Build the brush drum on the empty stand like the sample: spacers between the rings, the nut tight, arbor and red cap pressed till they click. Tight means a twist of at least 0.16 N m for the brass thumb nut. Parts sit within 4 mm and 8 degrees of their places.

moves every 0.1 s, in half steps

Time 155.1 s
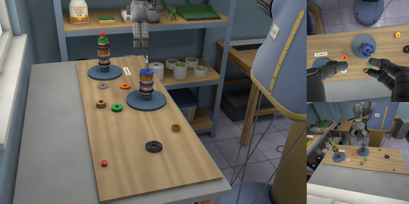C531 R491605543500600499506499400051t500463661i515537663m485536663e532490641

R457530554502540502500
R464540544500540502500
R470550540500540500500e493540524
R476562533502540500500e487542519
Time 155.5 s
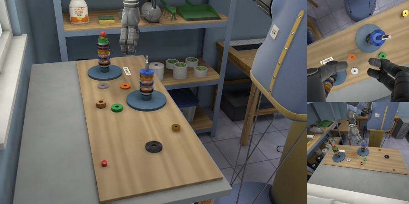C531 R483615553501600500478500403051t500463661i515537663m485536663e532498647

R477572527502540502500e483548517
R481580523500540502500e481554515
R485584521500538502500e481556515
R487586521500538502500e479560513
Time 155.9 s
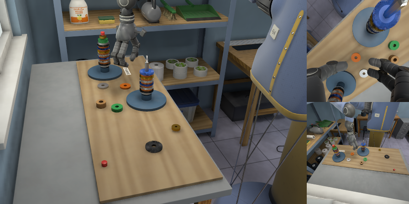C531 R479632558500600500451500413051t500463661i515537663m485536663e528508649

R485588519500538500500e479560511
R487588517500534500500e480560509
R489588513500528502500e480560507
R494572506500516502500e484550507
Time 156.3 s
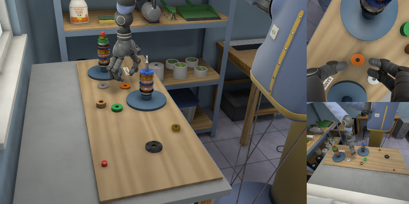C531 R476651562501600500432501426051t500463661i515537663m485536663e523519650

R500554502500508502500e488536503
R502528498e494520502
R504510498
R502498498
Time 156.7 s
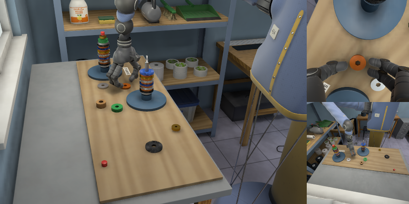C531 R476657562500600500431500427051t500463661i515537663m485536663e521524649

hold
hold
R502510498t500505497i500495497m500495497
R502520498
R502520498t500504498i500495498m500496498
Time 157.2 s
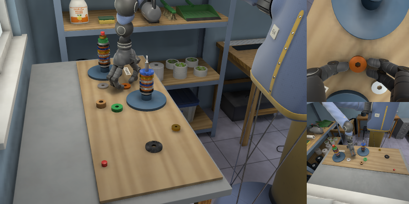C531 R475660562500600500431500427043t500467659i515532660m485532660e520525649

R502510498i500495500m500495500
Ri500495500m500495500
Rt500496501i500495500m500495500
Rt500502500i500500499m500500499
